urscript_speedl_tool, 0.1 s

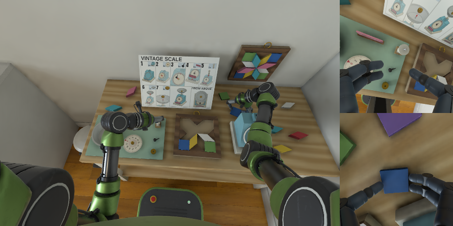R 396 811 496, 0 100 -1, 88 0 -47, 48, tips 0 -33 129, 12 32 131, -12 32 130. L -93 679 349, 13 92 36, 96 -20 17, 48, tips 0 33 130, 12 -32 131, -12 -32 131. Base. Camera 1621, 0 86 51, 100 0 0

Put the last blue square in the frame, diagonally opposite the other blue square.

speedl(in_tool([-0.008, -0.003, 0.004, 0.00, 0.00, 0.00]), a=5) # right
rq_move(158) # right
set_thumb([0.000, 0.000, 0.000]) # right
set_index([0.000, 0.000, 0.000]) # right
set_middle([0.000, 0.000, 0.000]) # right
speedl(in_tool([0.000, 0.000, 0.000, 0.00, 0.00, 0.00]), a=5) # left
rq_move(157) # left
set_thumb([0.000, 0.000, 0.000]) # left
set_index([0.000, 0.000, 0.000]) # left
set_middle([0.000, 0.000, 0.000]) # left
set_base([0.000, 0.000, 0.00])
